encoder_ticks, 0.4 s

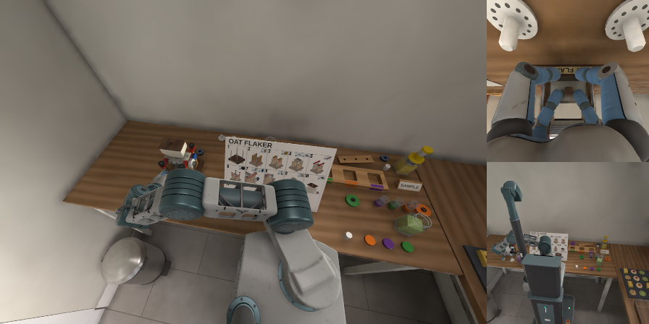R joints -32 -69 64 72 56 37 18, 347 549 46, 67 1 -74, 52 71 48, 38, tips 0 -30 157, 30 0 157, 0 27 156, -27 0 157. Torso joints 585. Base. Head 10 55. Camera 10 176 767, 56 10 -82, 17 -98 0
1680,1265,2780,2864,2681,2471,2254,38,0,-30,157,30,0,157,0,27,156,-27,0,157,585,0,0,2048,2162,2674

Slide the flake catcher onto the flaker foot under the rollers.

1686,1259,2778,2869,2679,2469,2258,42,0,-30,157,30,0,157,0,31,159,-32,0,159,586,0,0,2048,2162,2674
